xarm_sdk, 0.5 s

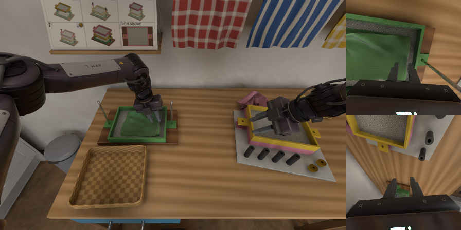R 480 -299 169, 31 42 -85, -94 0 -34, 36. L 600 80 70, 0 -21 -98, 0 -98 21, 24. Base. Head 0 47. Camera 135 -2 598, 68 0 -73, 0 -100 0
right.set_servo_cartesian([480.0, -298.7, 169.3, -158.1, 23.3, -80.8])
right.set_gripper_position(276)
left.set_servo_cartesian([599.6, 79.7, 70.1, 167.6, 0.1, 0.1])
left.set_gripper_position(187)
base.move(0.0, 0.0, 0.0)
head.move(0.0, 47.0)

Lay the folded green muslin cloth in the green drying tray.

right.set_servo_cartesian([480.2, -298.6, 169.5, -158.1, 23.3, -80.7])
left.set_servo_cartesian([591.7, 98.0, 130.7, 167.9, -2.1, 0.1])
base.move(0.0, -0.2, 0.0)
